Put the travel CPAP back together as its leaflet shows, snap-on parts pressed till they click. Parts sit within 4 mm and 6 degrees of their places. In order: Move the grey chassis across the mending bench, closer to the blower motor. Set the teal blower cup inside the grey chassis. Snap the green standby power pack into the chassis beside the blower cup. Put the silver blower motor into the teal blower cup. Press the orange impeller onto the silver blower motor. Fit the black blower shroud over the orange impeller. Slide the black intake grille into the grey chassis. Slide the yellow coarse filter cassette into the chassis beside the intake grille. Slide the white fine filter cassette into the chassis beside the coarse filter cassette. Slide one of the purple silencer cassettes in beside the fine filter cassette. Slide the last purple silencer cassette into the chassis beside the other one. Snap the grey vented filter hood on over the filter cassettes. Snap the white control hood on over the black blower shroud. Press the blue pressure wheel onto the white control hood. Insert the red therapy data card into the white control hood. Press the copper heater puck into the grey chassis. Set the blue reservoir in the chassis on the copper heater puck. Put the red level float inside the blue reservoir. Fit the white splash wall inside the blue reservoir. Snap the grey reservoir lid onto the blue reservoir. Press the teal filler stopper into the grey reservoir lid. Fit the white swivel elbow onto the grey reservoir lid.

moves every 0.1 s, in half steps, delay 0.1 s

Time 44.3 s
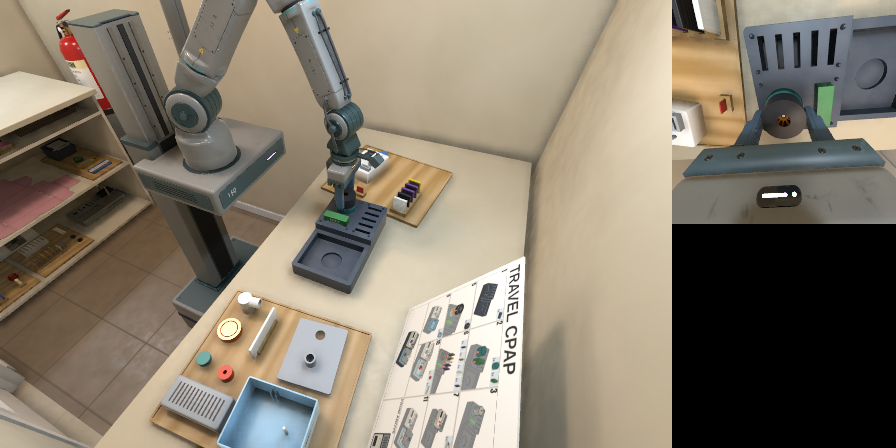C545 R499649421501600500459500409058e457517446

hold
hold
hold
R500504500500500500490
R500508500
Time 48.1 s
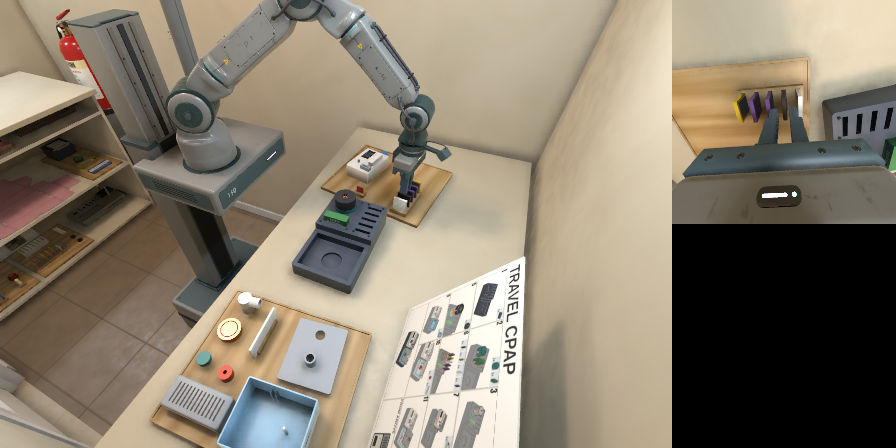C545 R542652433501600499445500417015e478538457

R500530500
R499540498
R499536498
R498524499
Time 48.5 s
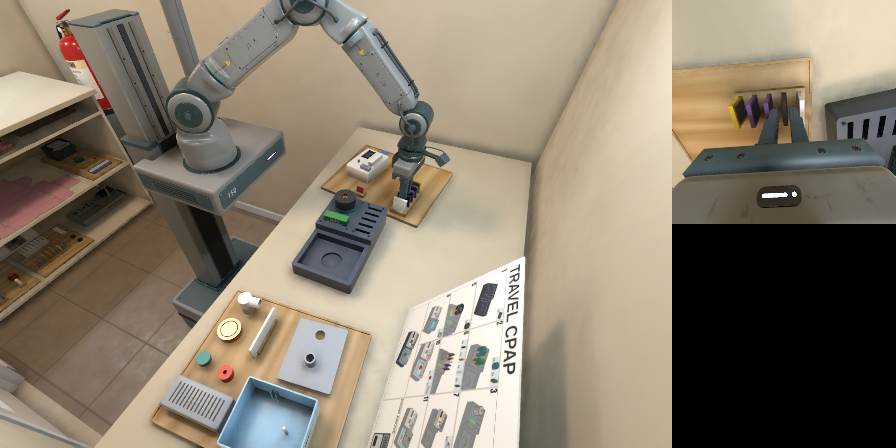C545 R542656433501600499445500416015e480540457

hold
hold
R500498500500500500492
hold
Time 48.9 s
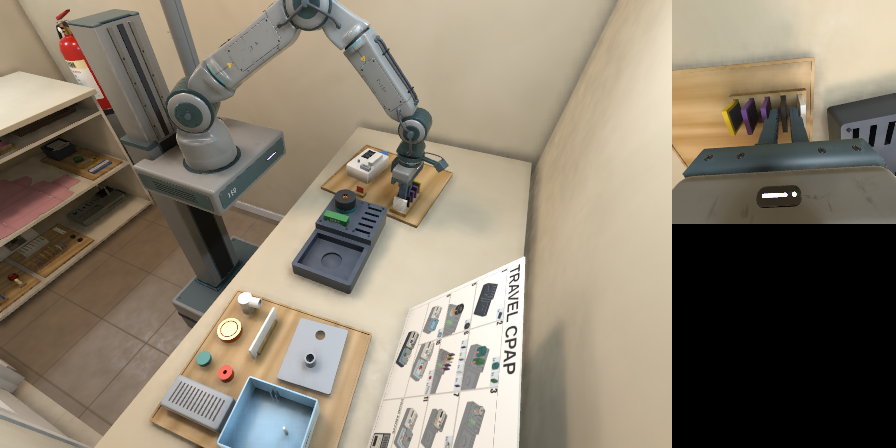C545 R542660433501600499445500416015e481542456

hold
hold
R498496499
R498478499
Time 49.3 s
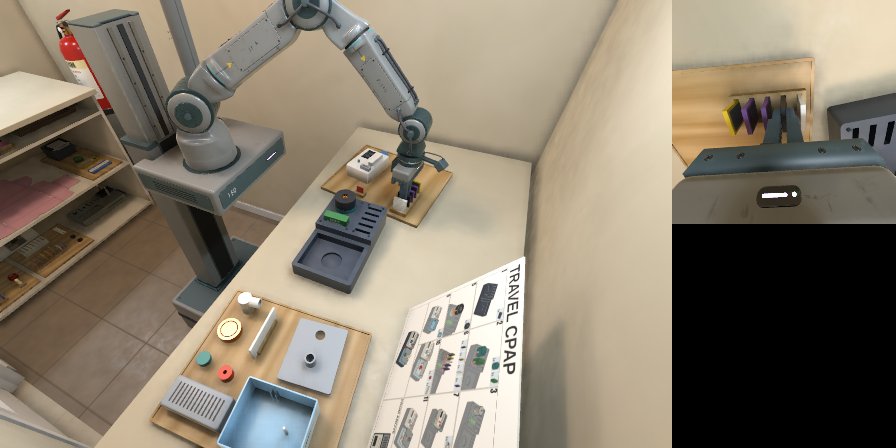C545 R542660433501600499445500416006e481542456

R500452500
R499418498
R491402493500498500500
R462420473500492500500
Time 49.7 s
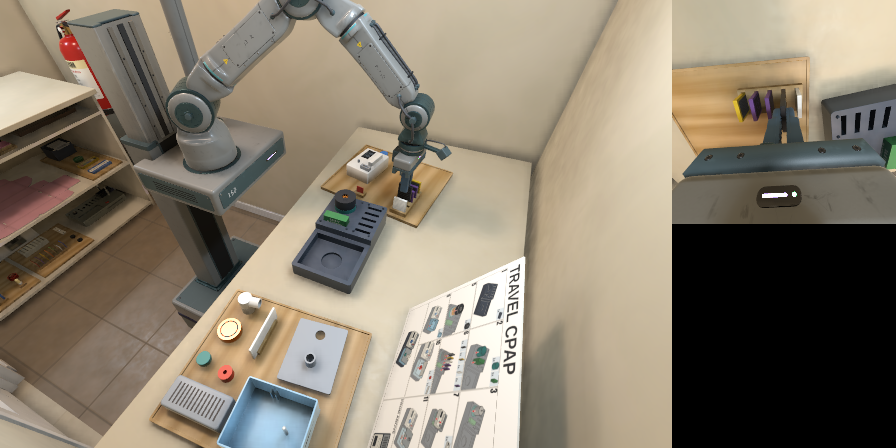C545 R542651433501600499445500417006e478537457

R432456454499486502500
R411492439499484502500
R409512441500484500500
R426524452500486500500
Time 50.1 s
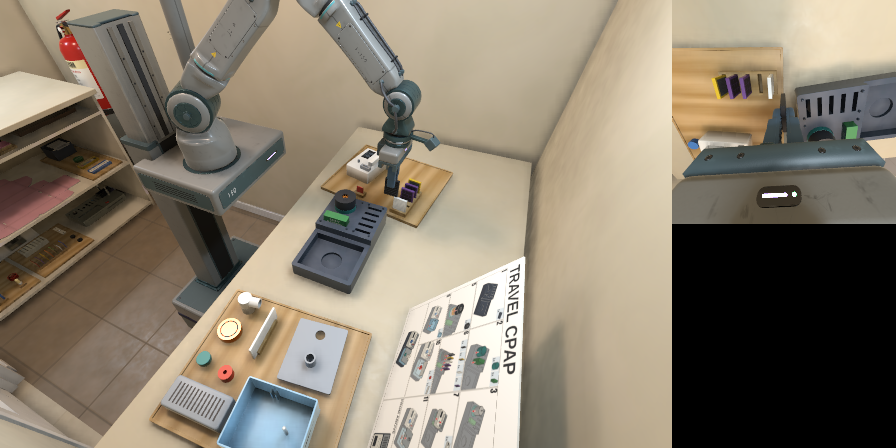C545 R531640425501600499452499413006e468526453

R451524467500490500500
R480520484
R493514496
hold
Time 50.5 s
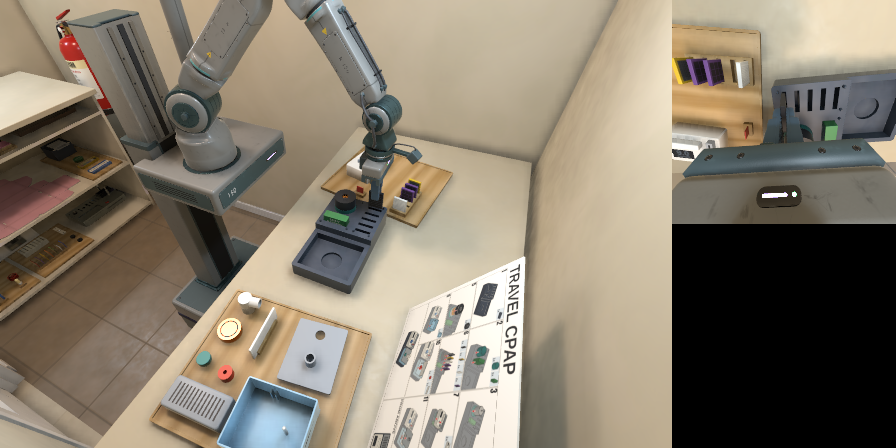C545 R519645417501600499458500409006e465523447

hold
R500500500
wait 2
R500502500499500502500
R498506499
R498510499
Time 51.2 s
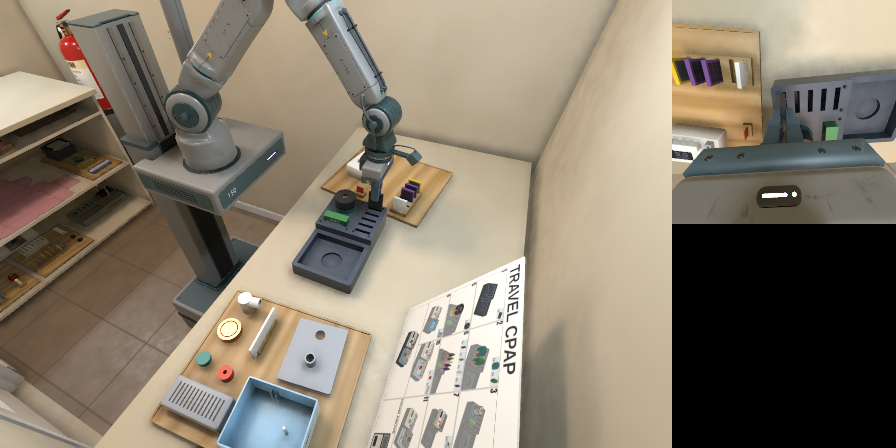C545 R519646417500600499458499409006e466524447

R500516500
R500524500
R500530500
R501532498
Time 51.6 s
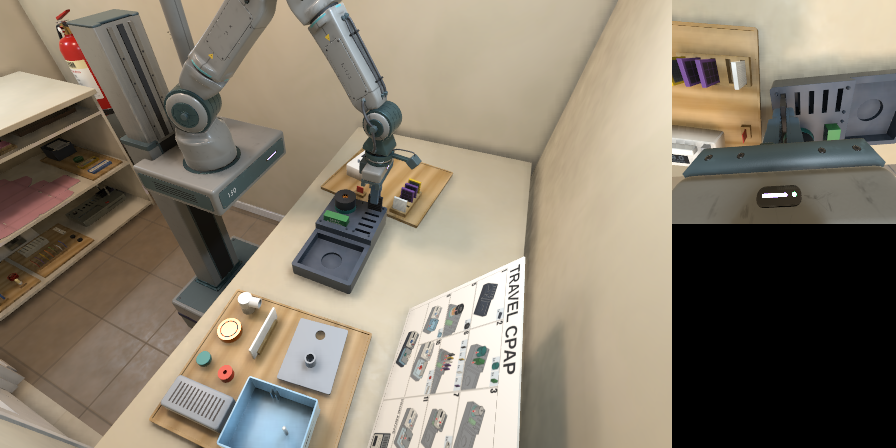C545 R519649418500600499458499409006e467526447

R500530500
R500524500
R500516500
hold
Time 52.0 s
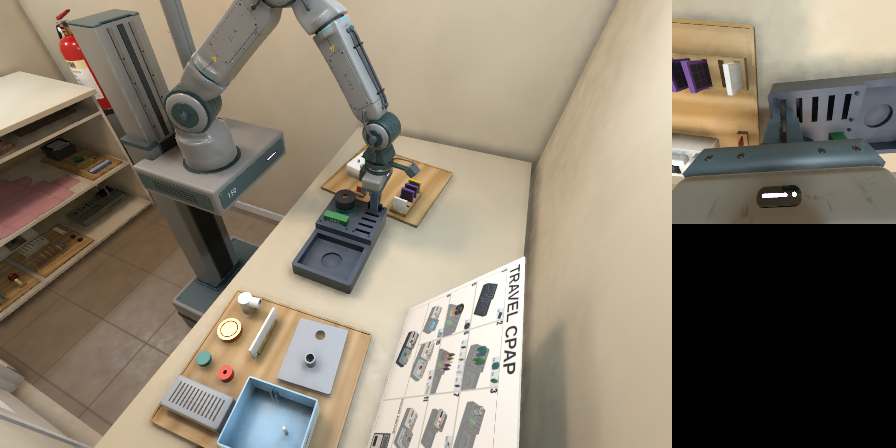C545 R519655417500600499458499409006e470529445

R500504500502498501497
hold
R500504500500500500500
R500504500500500500508
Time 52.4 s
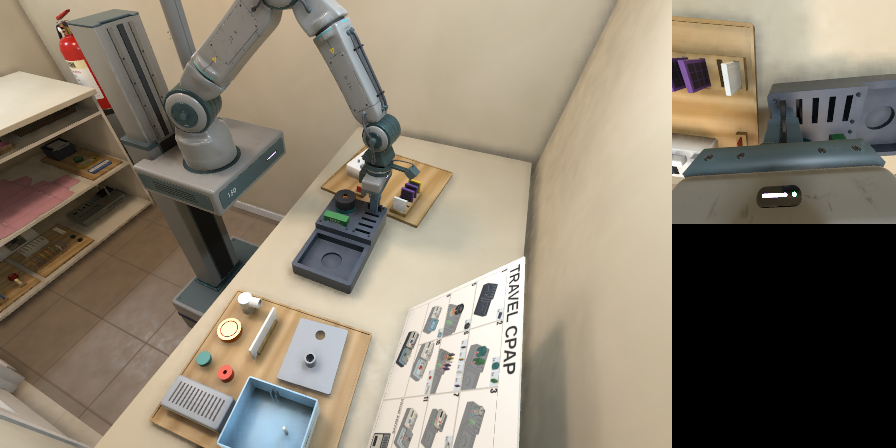C545 R519655417500600500459499409006e471529445

hold
hold
hold
R500500500
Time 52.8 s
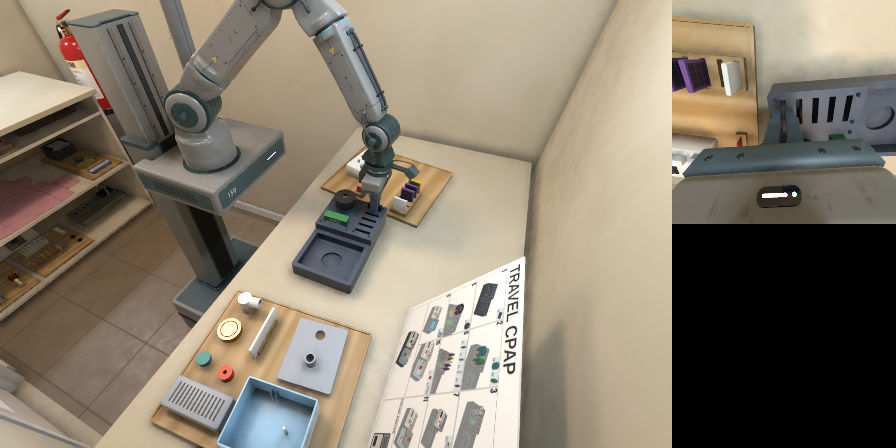C545 R519655417500600499459499409006e471529445

hold
hold
hold
R500500500500500500510
R500500500500500500509
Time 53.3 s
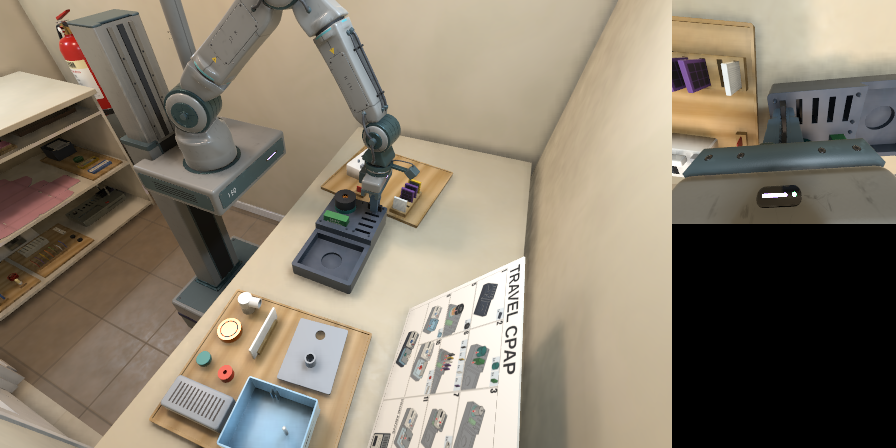C545 R519655417500600499459499409006e471529445

hold
hold
R500490500
R500468500
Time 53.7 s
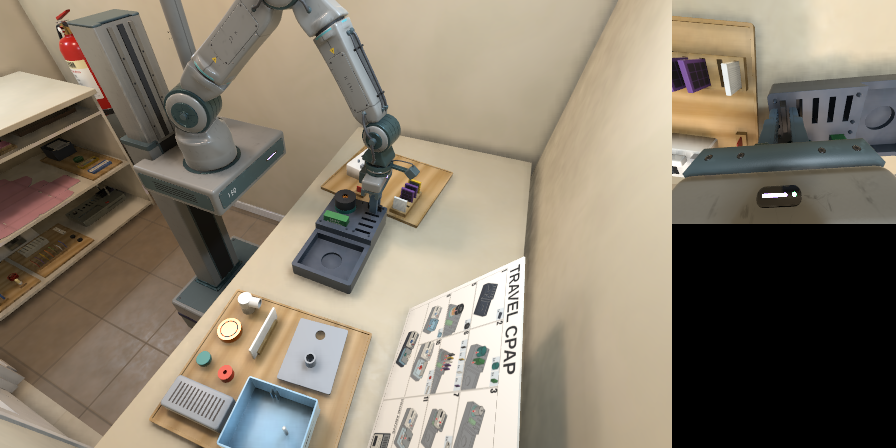C545 R519655417500600499459499409015e471529445

R503436503
R510406509
R528408527500502500500
R557454554500508500500
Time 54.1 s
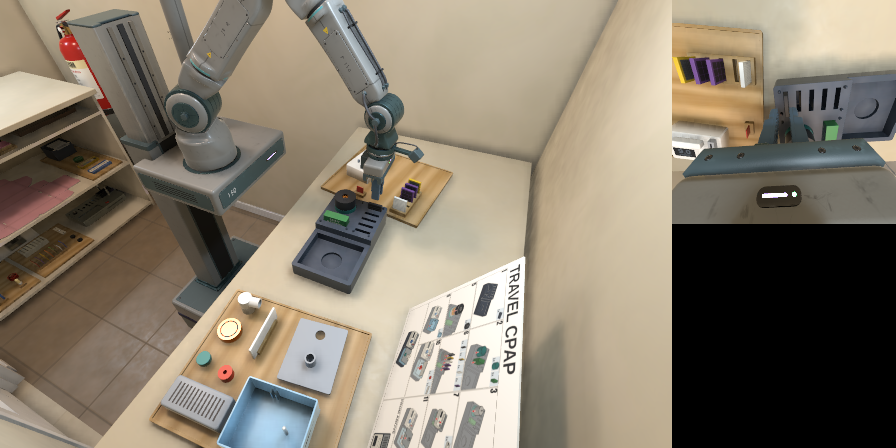C545 R521641419500600499459500409015e465523447

R582508578499512502500
R596538588499514502500
R594542587500514500500
R592542587501512498500
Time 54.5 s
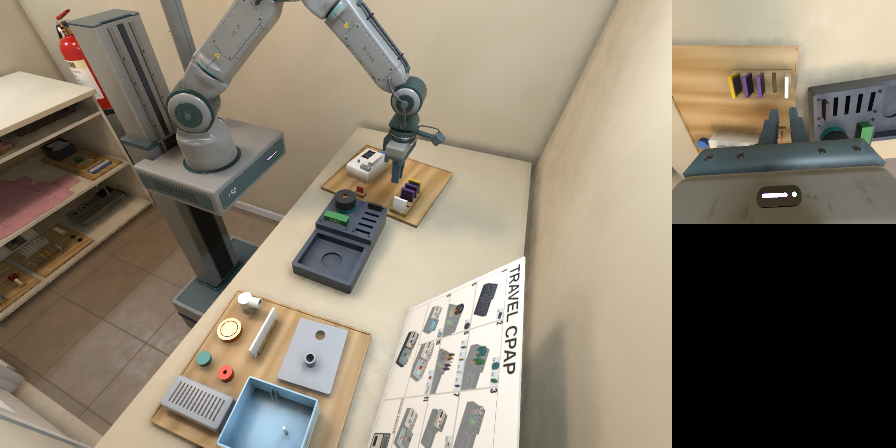C545 R537642434499600499451499413015e470528455

R582542578501510498500
R559542556500508500500
R533536530
R513520512501502498500
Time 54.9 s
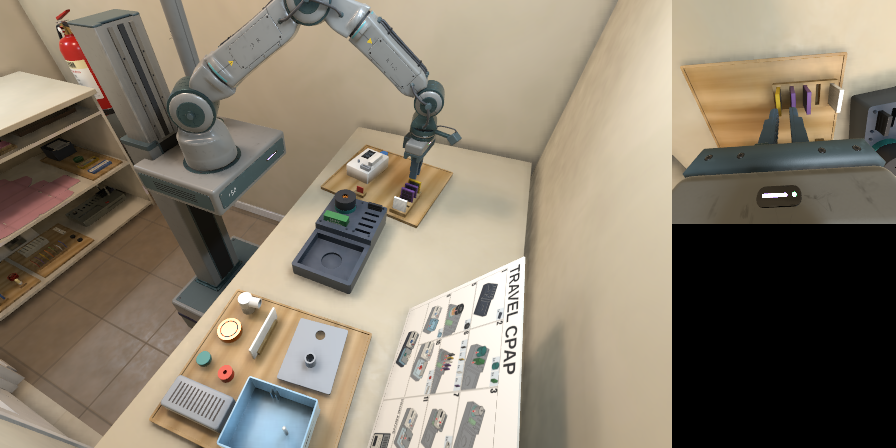C545 R552650447499600499446499416015e480541462

hold
hold
hold
hold
hold
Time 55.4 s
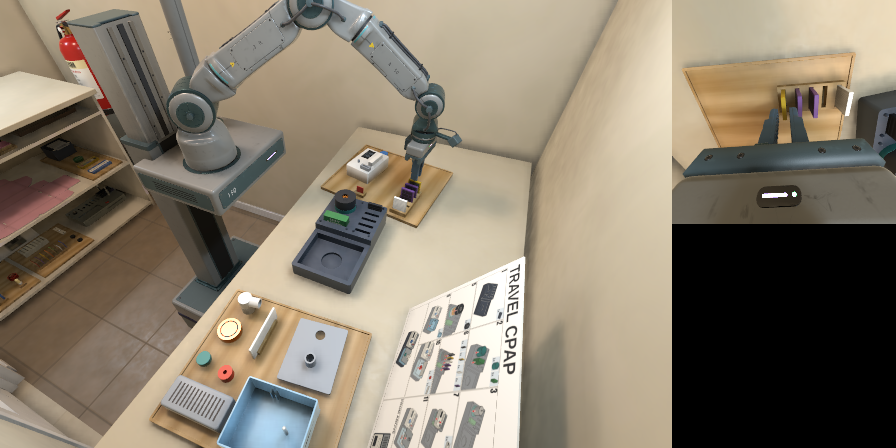C545 R553652448500600499445499416015e482543463

R501516498
R501532498
R500542500
R500536500
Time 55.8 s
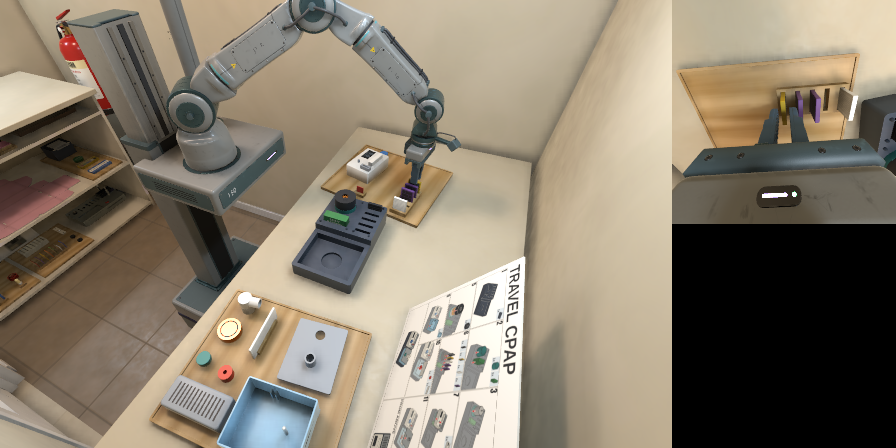C545 R553656448500600499445499416015e483545463

R500522500
R501508498500500500492
hold
hold
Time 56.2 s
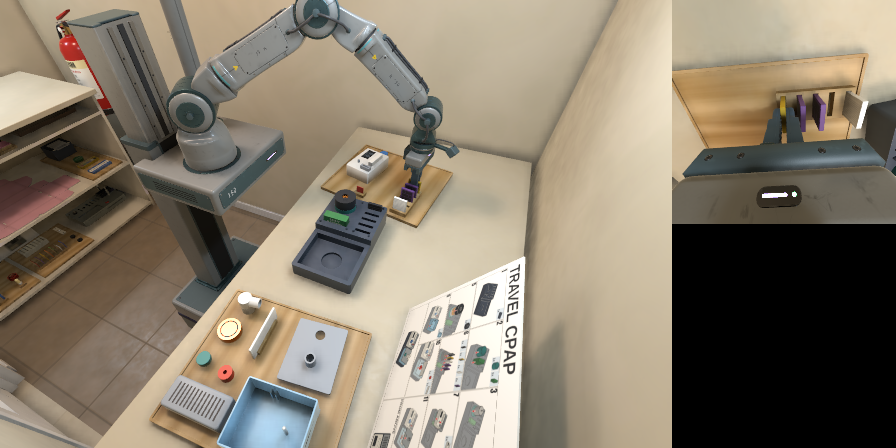C545 R553660448500600499445499416006e485548463

hold
R500494500
R500468500
R497436497e476464510
R485402485500498500500
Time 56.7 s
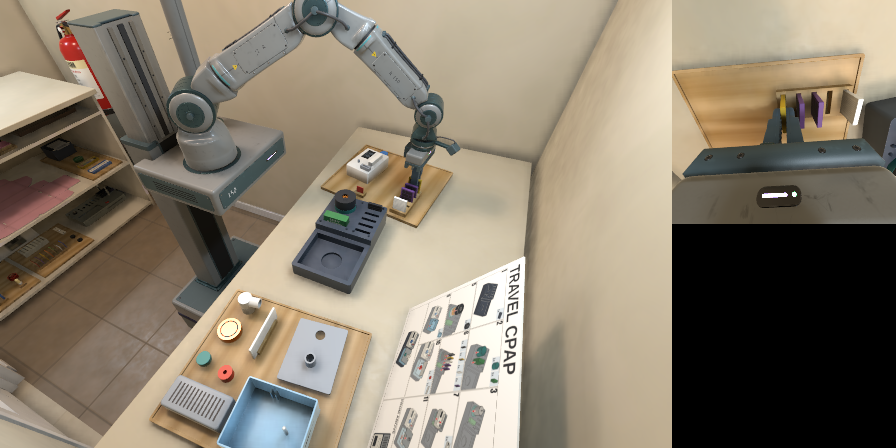C545 R553656448500600499445499416006e484547463

R469388470500496500500
R441414437500494500500
R413454411500490500500
R399482396500488500500
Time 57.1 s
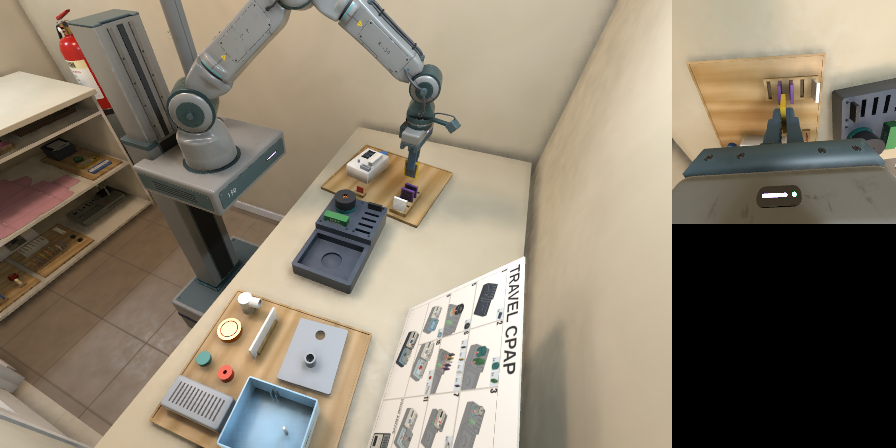C545 R544638439500600499448499415006e475533461

R397486394500486500500
R399498396499486502500
R405512404499488502500
R435538436
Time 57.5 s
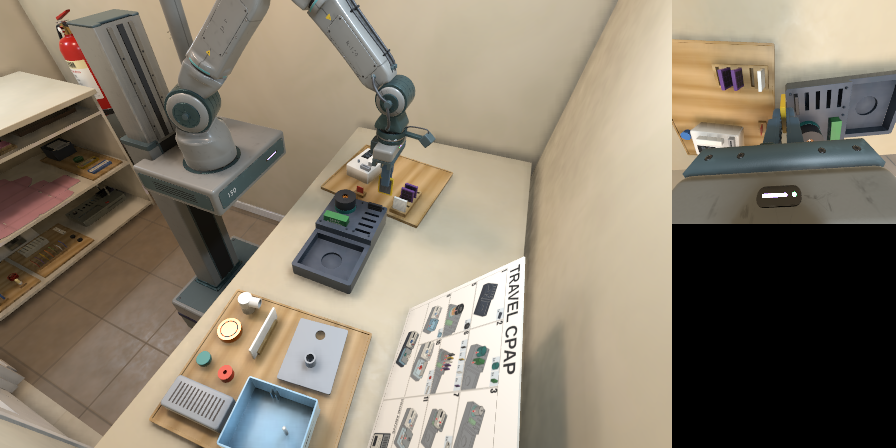C545 R523636418500600499456500410006e464522450

R468556468
R492550491
R501528498
hold
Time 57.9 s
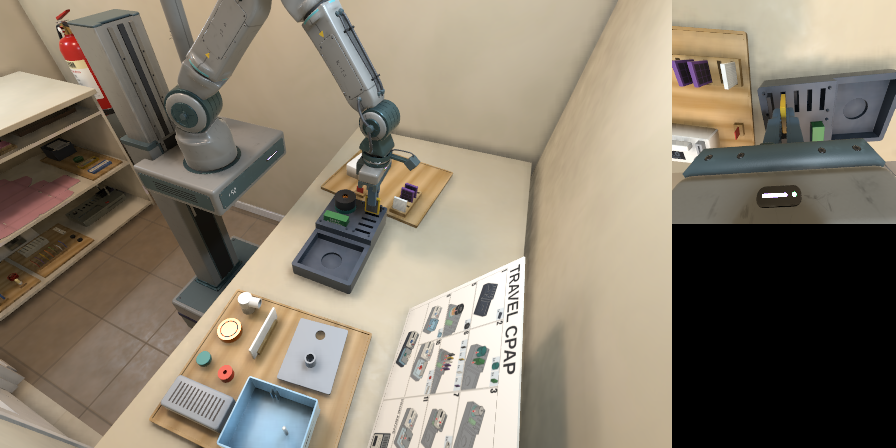C545 R517645412500600499458499409006e464523444

hold
hold
R499502502500498500500
R499504502
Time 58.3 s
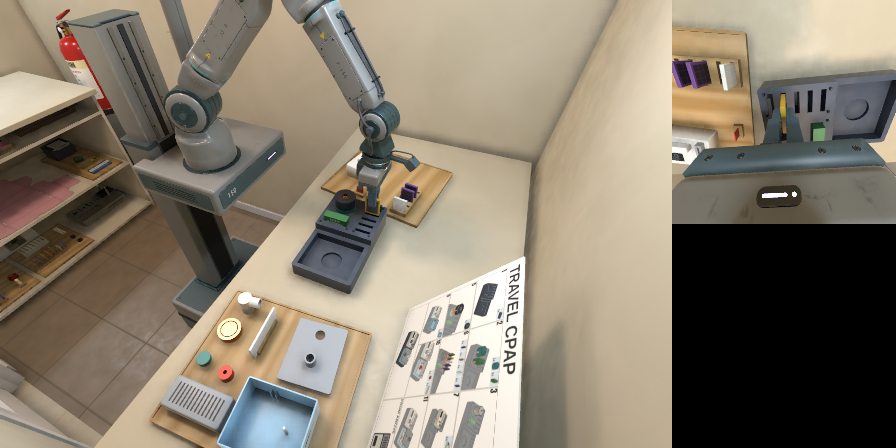C545 R517646412500600499458499409006e465524443

R499510502
R500516500
R498524499
R500530500
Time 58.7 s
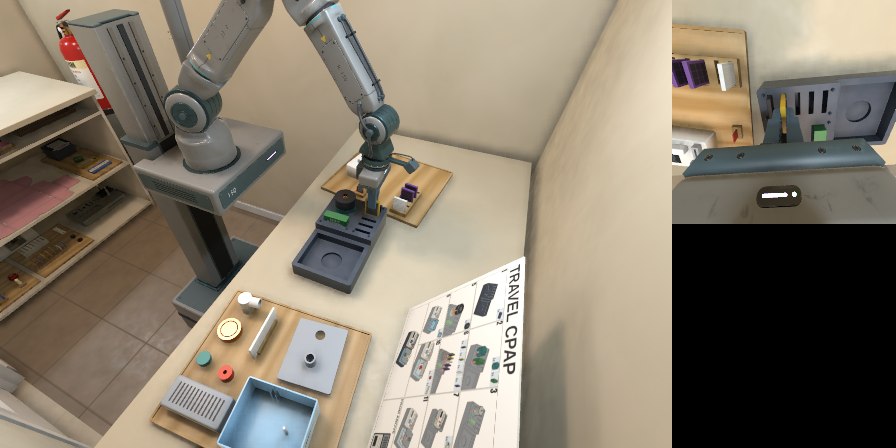C545 R517648412500600499459499409006e466524443

R500532500
R500530500
R500524500
R500516500
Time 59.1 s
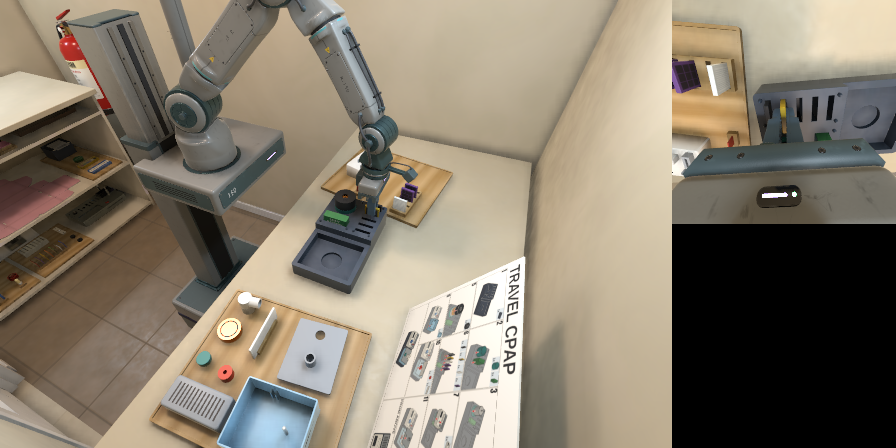C545 R517654412500600499459499409006e469528442

hold
R500502500500500500497
hold
hold
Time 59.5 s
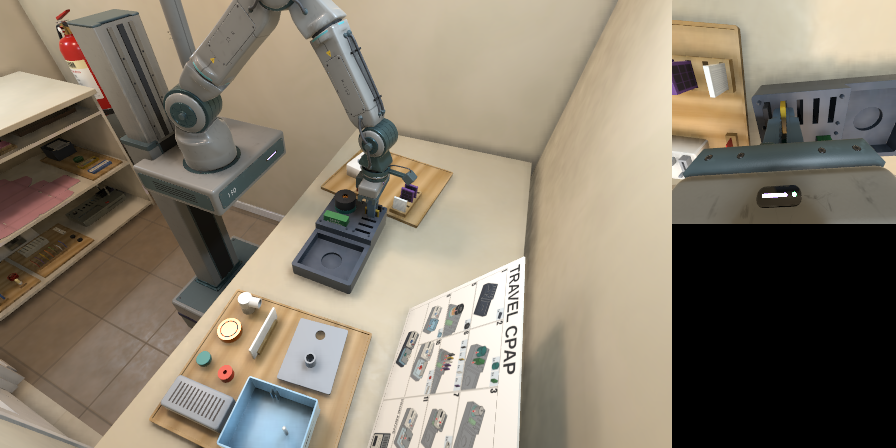C545 R517656412500600499459499409006e470529441

R500502500500500500508
hold
hold
R500502500500500500510
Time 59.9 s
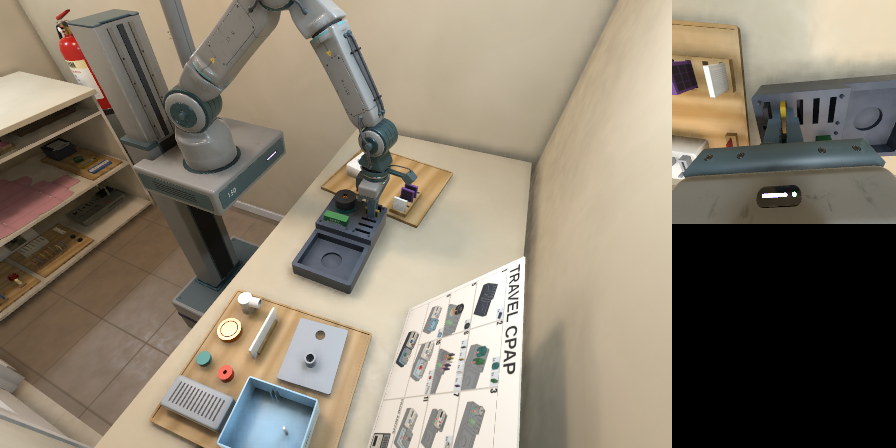C545 R517656412500600499459499409006e470529441

R500502500500500500509
hold
hold
R500490500
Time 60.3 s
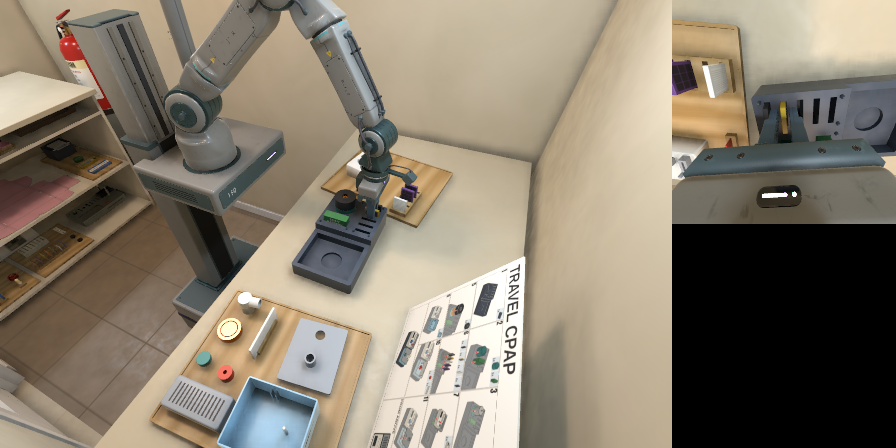C545 R517656412500600499459499409015e470529441

R500472500
R502454501
R505446504
R525460515500504500500e493490525
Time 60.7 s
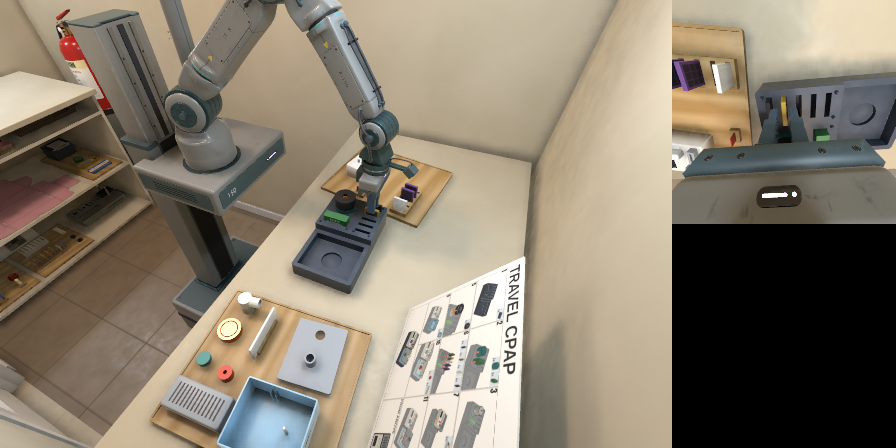C545 R517650412500600499459499409015e467526442

R552484536500510500500
R576508555500516500500
R590518565500518500500
R580524556500516500500
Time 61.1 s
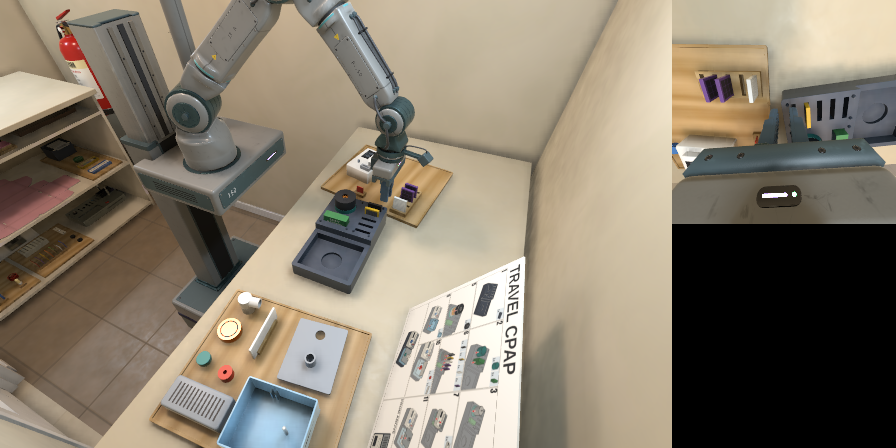C545 R528647420500600499452499412015e469527448

R555530539500512500500
R528526518
R510514507501502498500
hold
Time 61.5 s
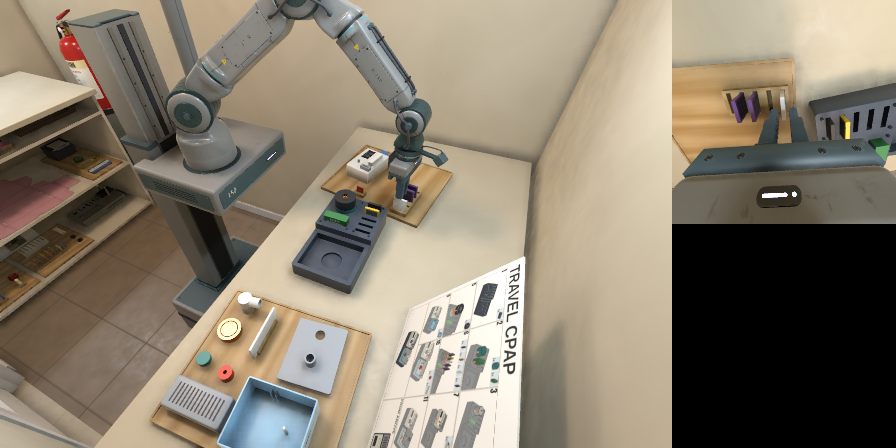C545 R539652427500600499446499416015e477536453

hold
hold
hold
R500514500500502500500
R500530500
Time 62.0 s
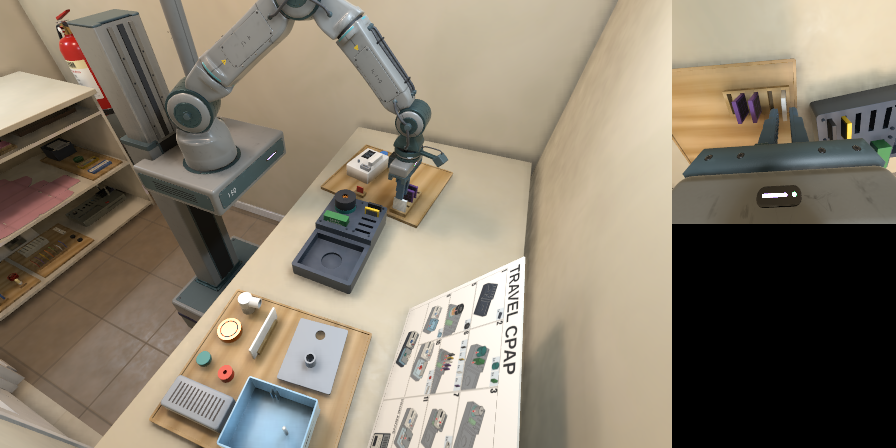C545 R539652427500600499446499416015e477536453

R500540500500502500500
R500536500500502500500
R500522500
R500508500500500500492
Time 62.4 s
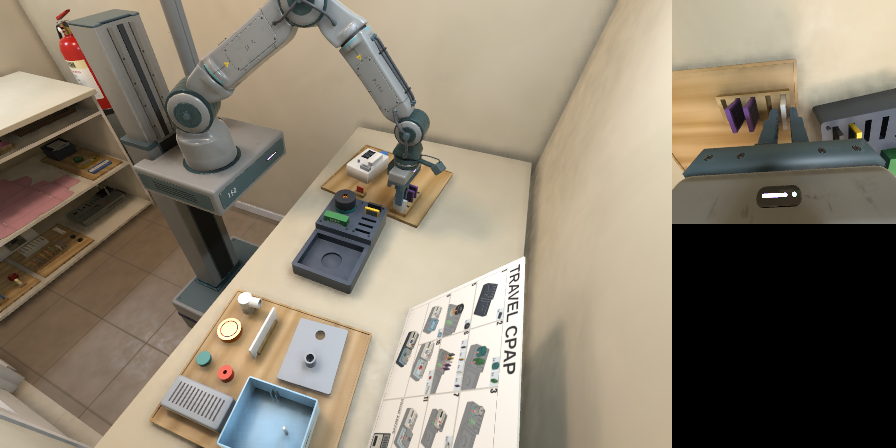C545 R539658427500600499445499417015e480540453

hold
hold
hold
R501496498
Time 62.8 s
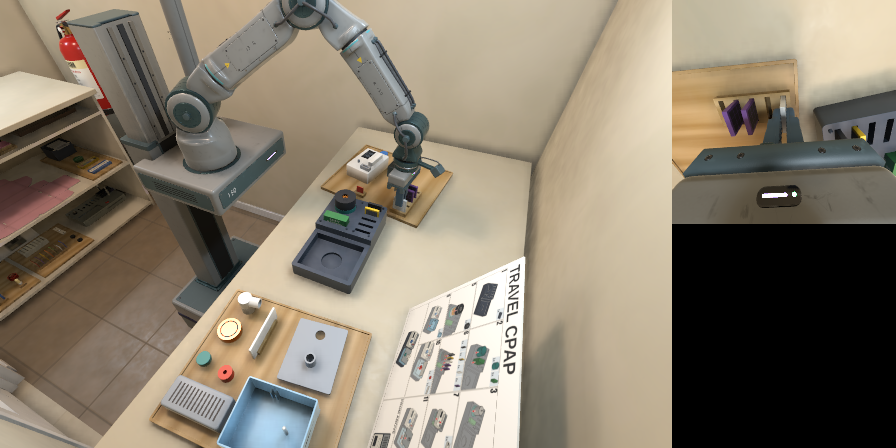C545 R539660427500600499444499417006e480540453

R501472498
R499440498
R486408490
R471394477500496500500
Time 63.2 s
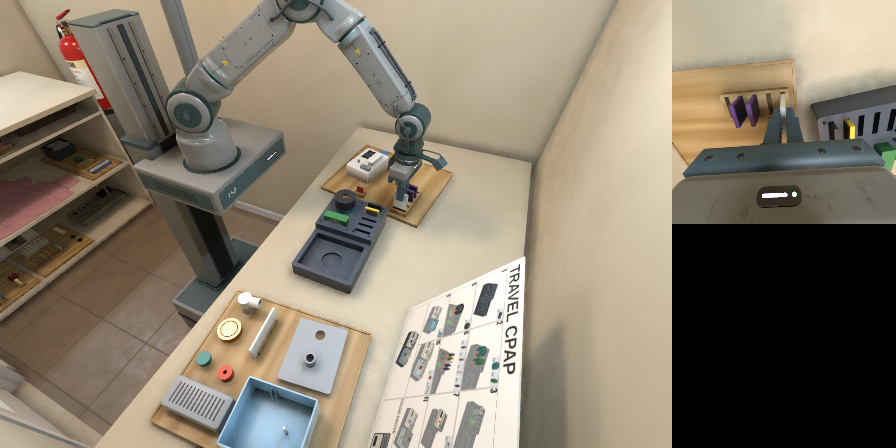C545 R539652427500600499445499417006e478537453

R442412450500488500500
R415446428500482500500
R401482416500480500500e449456460
R408504422500482500500
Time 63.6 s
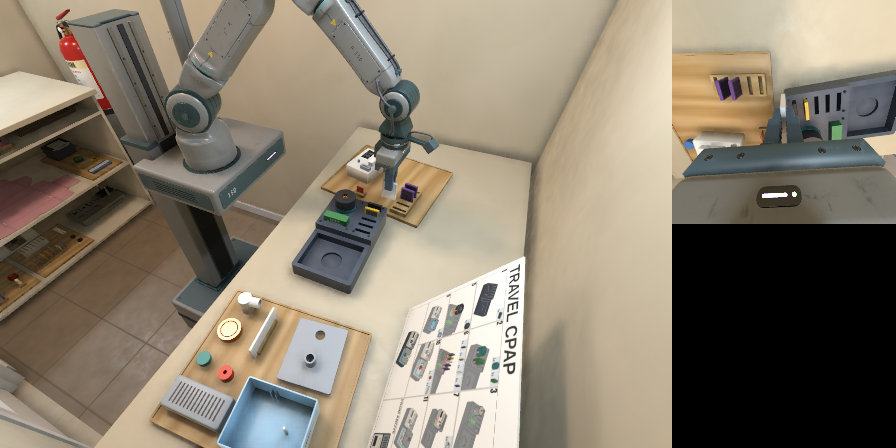C545 R528638418501600499450499413006e466524449

R438532447500488500500
R470550475
R493546494
R500526500
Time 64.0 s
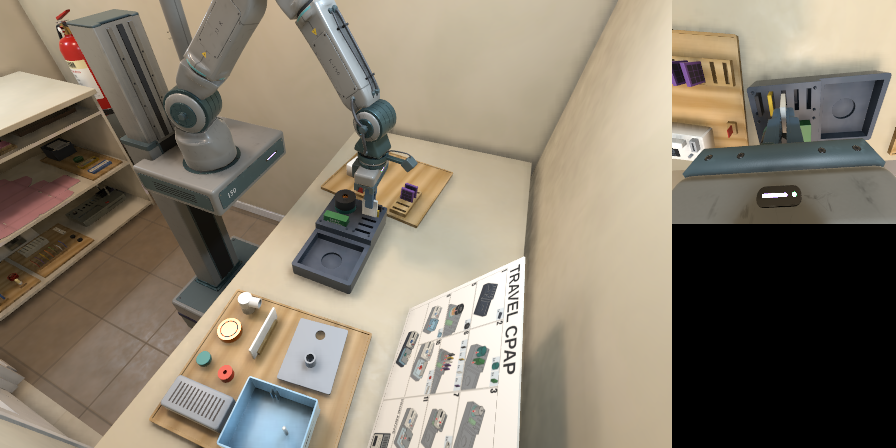C545 R514644407501600499458500409006e462522442

R500508500
hold
hold
R500500500499500502500
R500504500
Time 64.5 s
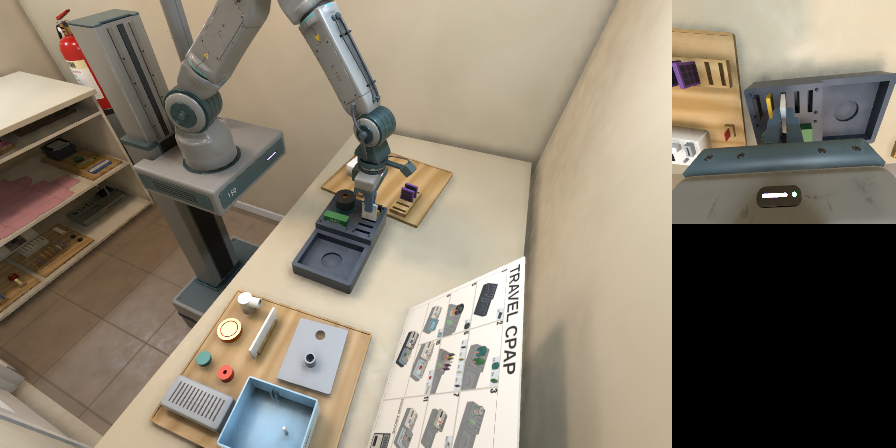C545 R514646407501600499458500409006e464523441

R500510500
R499516502
R498524499
R500530500
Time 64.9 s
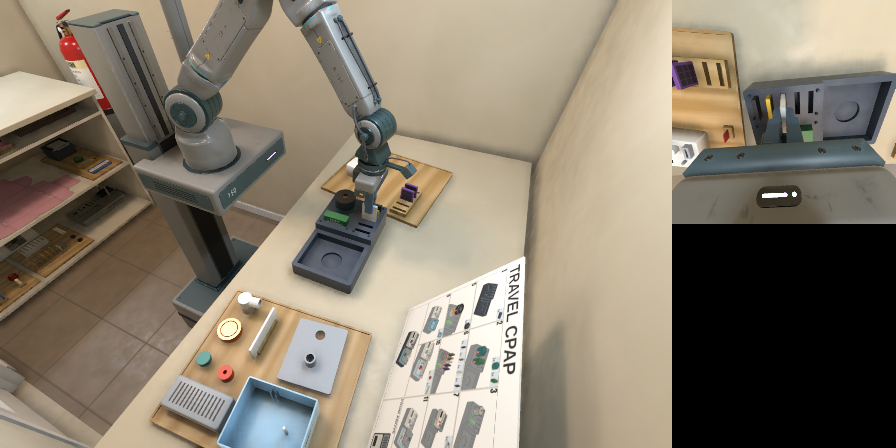C545 R515647407500600499458499409006e465524441

R500532500
R500530500
R500524500
R500516500
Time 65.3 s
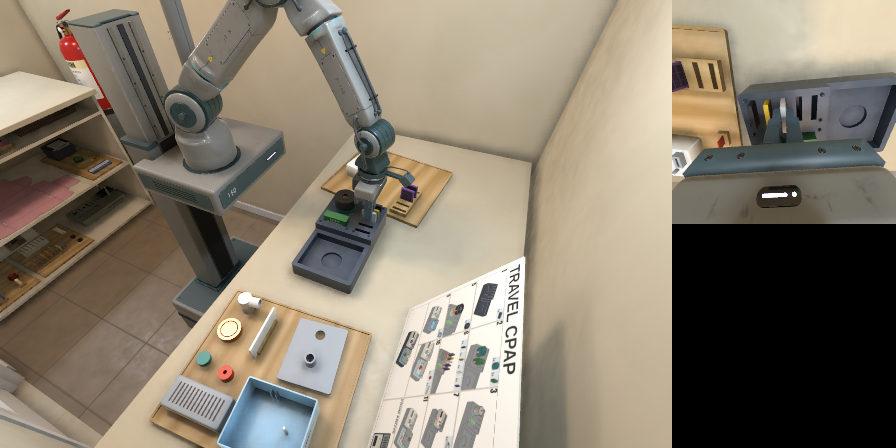C545 R514654407500600499458499409006e468528440

hold
R500502500500500500497
hold
hold
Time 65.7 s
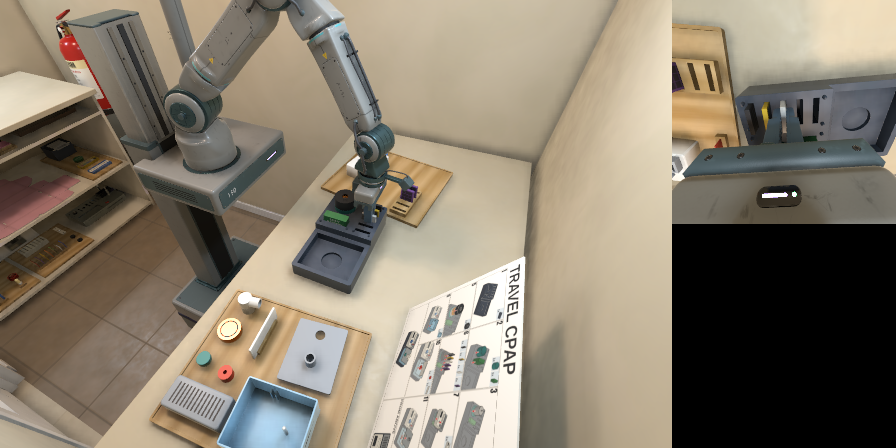C545 R514656407500600499458499409006e469529439

R500502500500500500508
hold
hold
R500502500500500500510
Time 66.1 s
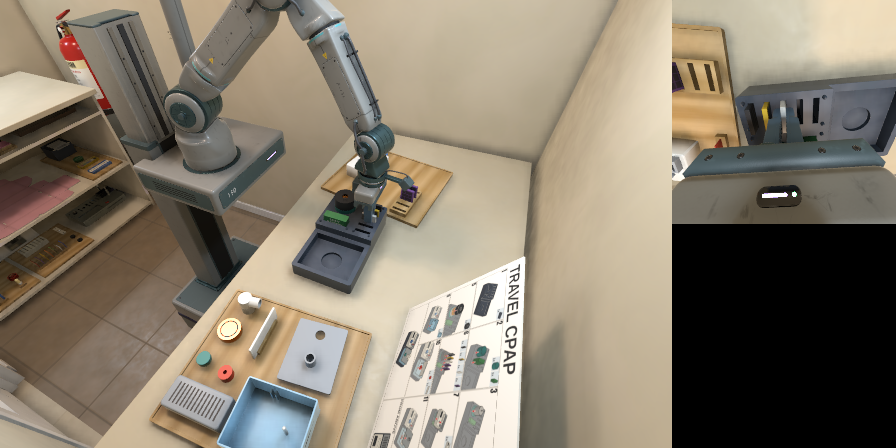C545 R514656407500600499458499409006e469529439

R500502500500500500509
hold
hold
R500484500
R500456500
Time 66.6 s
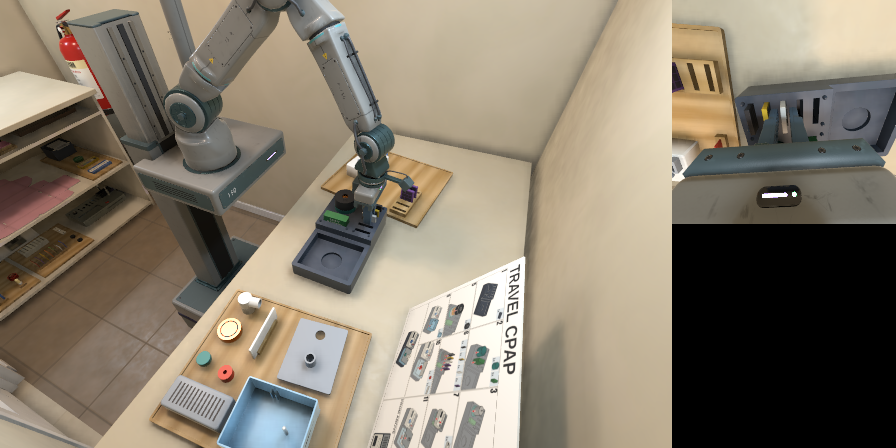C545 R514656407500600499458499409015e469529439

R505422505
R516398517500502500500
R540416541499504502500
R567470571499508502500
